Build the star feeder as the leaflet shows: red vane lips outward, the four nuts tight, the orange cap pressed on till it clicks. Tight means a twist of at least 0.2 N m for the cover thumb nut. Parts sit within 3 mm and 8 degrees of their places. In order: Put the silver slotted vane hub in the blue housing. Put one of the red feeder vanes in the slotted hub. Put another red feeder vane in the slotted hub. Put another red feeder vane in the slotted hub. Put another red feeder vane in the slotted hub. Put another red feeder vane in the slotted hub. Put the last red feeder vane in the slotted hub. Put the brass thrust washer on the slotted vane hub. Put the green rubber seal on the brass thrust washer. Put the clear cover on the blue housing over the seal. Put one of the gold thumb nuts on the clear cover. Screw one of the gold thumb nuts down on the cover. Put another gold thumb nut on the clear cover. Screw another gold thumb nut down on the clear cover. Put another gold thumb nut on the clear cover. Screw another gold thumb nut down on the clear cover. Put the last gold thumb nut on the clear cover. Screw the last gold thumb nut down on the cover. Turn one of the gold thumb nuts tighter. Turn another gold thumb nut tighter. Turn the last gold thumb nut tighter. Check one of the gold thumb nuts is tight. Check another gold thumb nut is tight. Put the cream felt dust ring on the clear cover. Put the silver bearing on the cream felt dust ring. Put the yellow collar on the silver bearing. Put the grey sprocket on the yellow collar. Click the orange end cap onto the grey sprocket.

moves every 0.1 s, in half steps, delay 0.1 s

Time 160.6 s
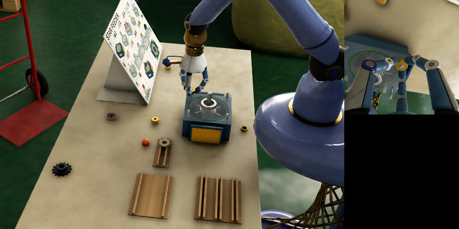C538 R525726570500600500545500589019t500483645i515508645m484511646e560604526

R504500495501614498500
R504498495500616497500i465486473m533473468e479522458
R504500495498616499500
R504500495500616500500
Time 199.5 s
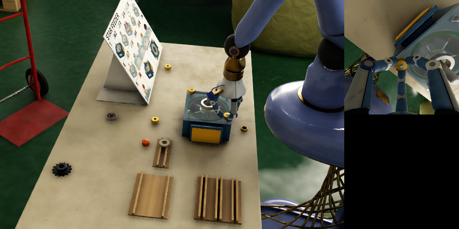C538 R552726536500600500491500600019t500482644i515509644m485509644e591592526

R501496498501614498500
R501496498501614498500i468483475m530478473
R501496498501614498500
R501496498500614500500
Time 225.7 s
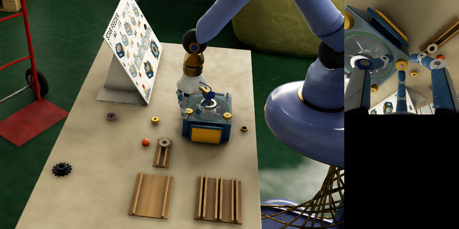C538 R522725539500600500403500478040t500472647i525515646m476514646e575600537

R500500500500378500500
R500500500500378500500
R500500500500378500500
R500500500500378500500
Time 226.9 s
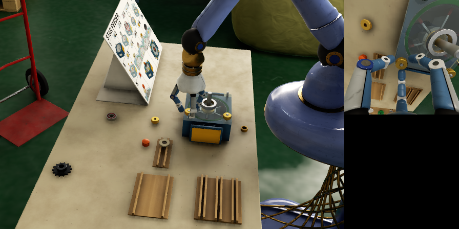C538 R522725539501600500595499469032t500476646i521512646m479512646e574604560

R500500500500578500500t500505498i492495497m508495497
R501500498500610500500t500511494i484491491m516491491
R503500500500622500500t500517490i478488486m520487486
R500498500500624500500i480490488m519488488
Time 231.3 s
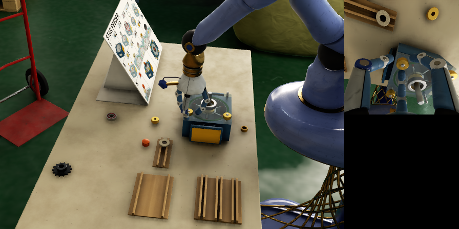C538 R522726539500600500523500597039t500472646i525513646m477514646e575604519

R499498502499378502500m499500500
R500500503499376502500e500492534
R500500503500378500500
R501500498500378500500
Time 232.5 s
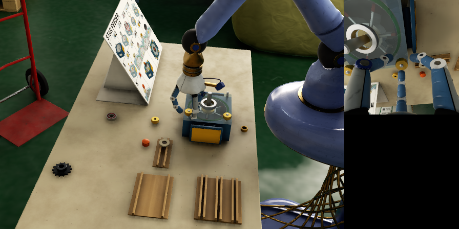C538 R522725539500600500437500422041t500471647i525514646m475514646e575601542

R500500500500378500500
R500500500500378500500
R500500500500378500500
R502500501500378500500
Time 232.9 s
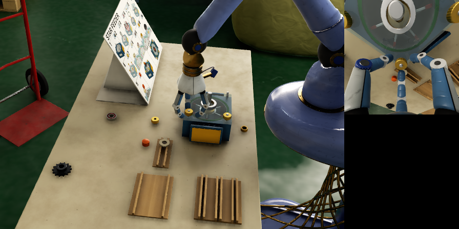C538 R522725539500600500522499402041t500472647i525514646m475514646e574602551

R500500500500378500500
R500500500500378500500t500501500i500501501
R500500500500378500500t500504500i496499501m503498500e500510534
R502498501500380500500t500501500i499500500m501500500
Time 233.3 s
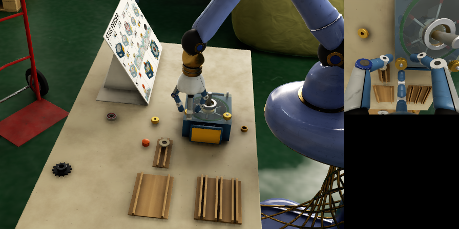C538 R522726539501600500590499456041t500472647i525514646m475514646e574604559

R500500500500408500500t500510496i488493495m512493495
Rt500503500i497498500m502499500
Rt500507501i494497501m505497501
Rt500501502i493496502m496503502
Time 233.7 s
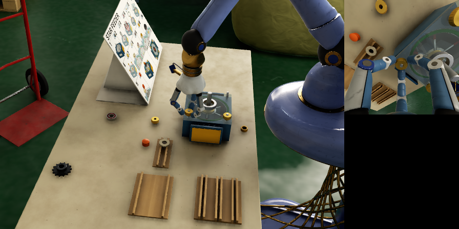C538 R522726539501600500599499517025t500479645i518510645m482510644e574606564

Rt500512495i485491492m515491493
Rt500523486i472484479m529483480
Rt500530479i465480468m535479471
R501498498500530500500t500524486i472484478m528484480
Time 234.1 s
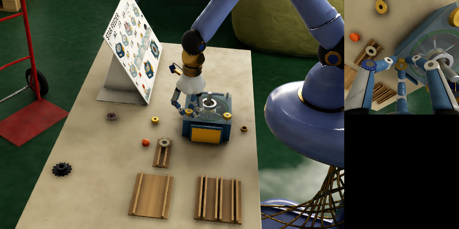C538 R522726539501600500599499516020t500482646i515509646m484509645e574606564

R501498498500574500500t500520489i475485482m524486484
R501498498500606500500t500523487i472483479m528484481
R501498498500616500500t500526484i469481474m531482476
R501498498500616500500t500528481i466480470m533480472
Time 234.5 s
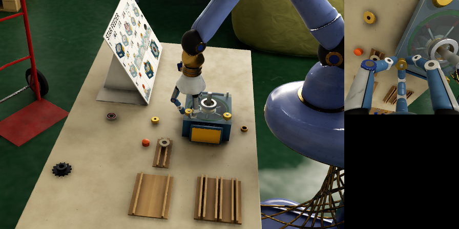C538 R522726539501600500596499472020t500482645i515509645m484509645e574604560

R501498498500616500500m533480473
R501498498500616500500
R500498500500616500500t500528482
R500498500500614500500
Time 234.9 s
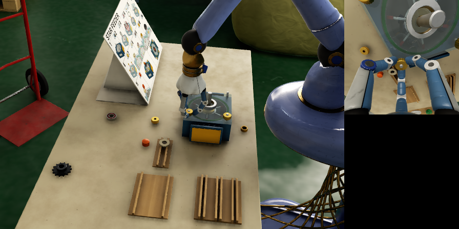C538 R522726539501600499543499410019t500482645i515508645m484509645e574602553

R500498500500614500500e503492457
R501498498500614500500
R501498498501616498500
R500498500501616498500
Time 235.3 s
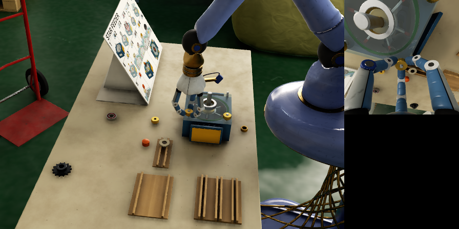C538 R522726539500600499462499407019t500482645i515508645m484509645e574601545

R500498500500616500500
R503498500500614500500i468479471
R503498500500614500500
R503498500500616497500
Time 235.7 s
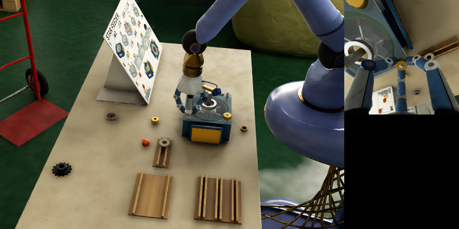C538 R521726539500600500406500466019t500482645i515509645m484509645e574601538

R503498500498616499500
R503498500500614500500
R503498500501614498500
R504498498501614498500
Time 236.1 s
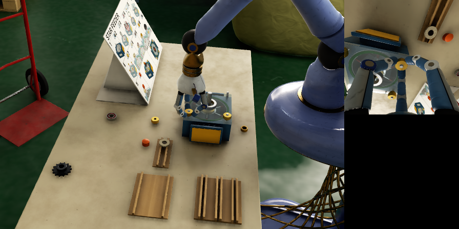C538 R521726539500600500418500557019t500482645i515508645m485509645e574602529

R504498498501614498500
R504498498500614500500e500510457
R503500497500616500500
R503500497500616500500
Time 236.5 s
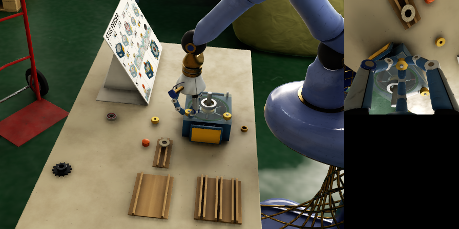C538 R521726540500600500487500599019t500482645i516508645m485509644e574604520

R503500497500614497500
R503500497500614497500
R503500497501614498500
R503500497501614498500i466480470m531478473
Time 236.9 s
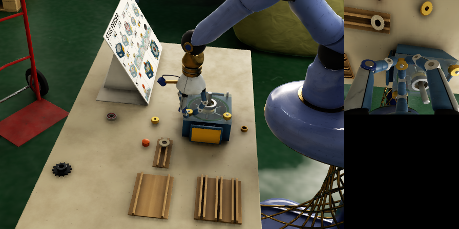C538 R521726540501600500557500582019t500482645i516508645m485510644e574606515

R501500498501614498500
R501500498500616500500
R501500498500614500500e500526457
R501500498501586498500
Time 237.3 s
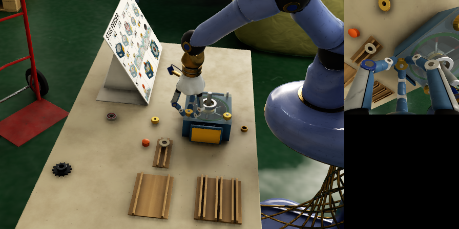C538 R521726540500600500600500503019t500482645i516507645m485509644e574611505

R501500498501542498500
hold
hold
Rt500521489i473486481m523484483
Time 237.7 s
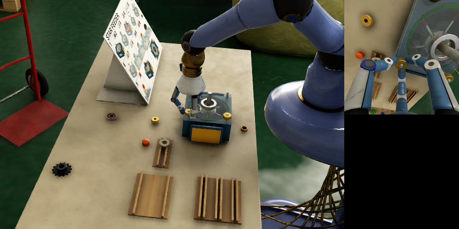C538 R521726540500600500597500474019t500482645i516507645m485509644e574613502

Rt500506497i491495496m507495496
Rt500499500i501500500m499500500
R501500498t500499500i501500500m499501500
Rt500499500i501501500m499501500
Rm499501500
R500494500t500498499i501501499m498501500
R500472500498496499500t500493500i507505500m493504501
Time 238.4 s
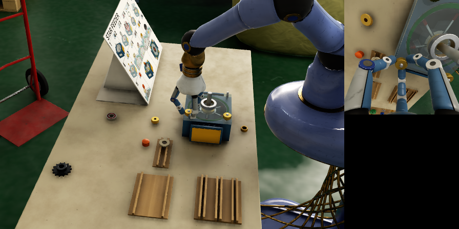C538 R522726539501600500597500474025t500478646i519509646m483510645e574613502

R495450503500486500500t500491500i508507500m493504501
R474446515500462500500t500495501i506505501m494503501
R451460523500438500500t500498501m496502501
R433492532500414500500i500501501
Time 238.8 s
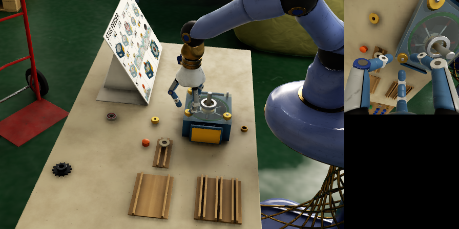C538 R520718540500600500599500487041t500470646i526514646m477514646e577609504

R429524536499398502500
R436550534499392502500
R443564530499392502500
R448572526499398502500
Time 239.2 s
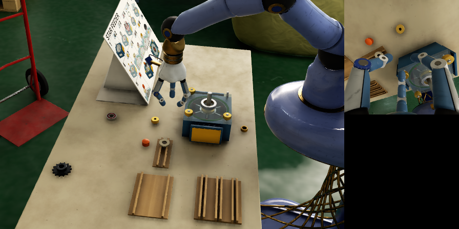C538 R504723548502600500579498561044t500470646i526515647m475515646e563617518

R452570525497410503500
R465562520499432504500
R478550513499454504500
R490528505499476502500
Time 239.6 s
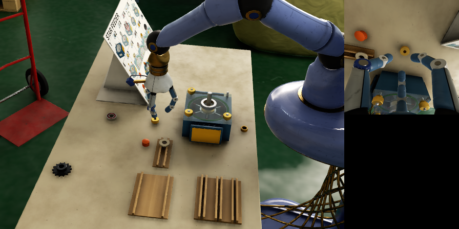C538 R496735552501600501536499593044t500470646i526515647m475515646e556624524

hold
hold
hold
hold
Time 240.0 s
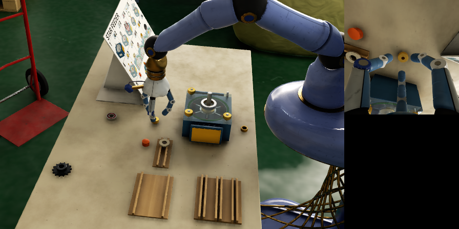C538 R495739553501600500525500597044t500470646i526515647m475515646e554627526

R499514504
R498528506500500503500t500502500i498498500m502499500
R497534503i496497499m504498499
R499528502t500509497i488493495m511493495
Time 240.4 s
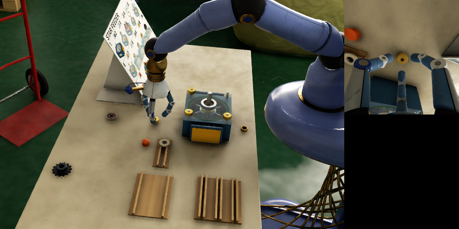C538 R494742553501600500525500597043t500471646i526515647m475515646e553628527

R500518500t500502499i497498499m502498499
Rt500507498i491495497m508495497
R500500500t500497502i505503503m495503503
Rt500498502i502501502m497502502
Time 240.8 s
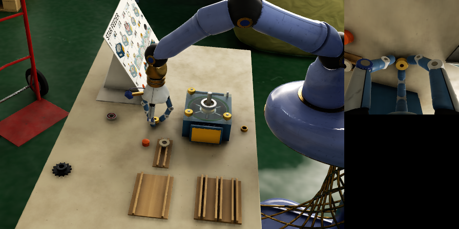C538 R494746554500600500525500597028t500476645i518510644m482511644e552631527

Rt500503502i505503502m495503502
Ri500501500m499501500
Rt500505498i493496497m507496498
Rt500510495i483490493m517490494
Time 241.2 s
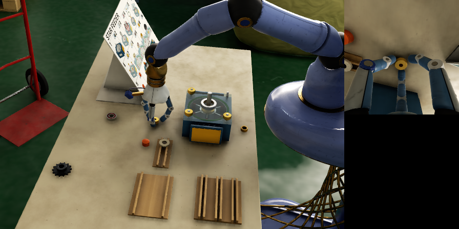C538 R494746554500600500525500597031t500479647i521512646m478513646e552631527

Rt500516491i476486487m524486487
hold
Rt500515492
hold
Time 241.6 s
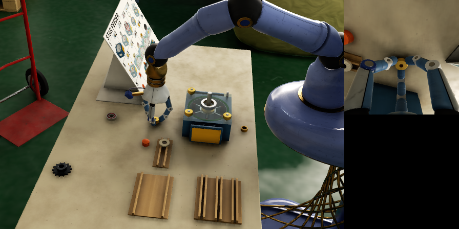C538 R494746554500600500525500597020t500481645i515508644m484509645e552631527

hold
R506478502500482500500e507486498
R512458505500460500500
R524446505500432500500
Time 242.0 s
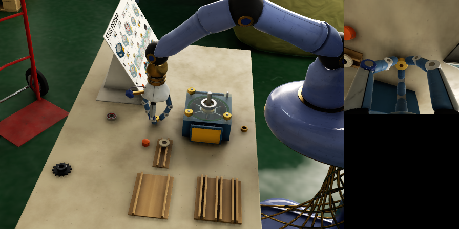C538 R495743554500600500517500599020t500482645i515508644m483509645e552630527

R535444509500408500500
R540446511500394500500
R543448511500390500500
R543454511498388499500
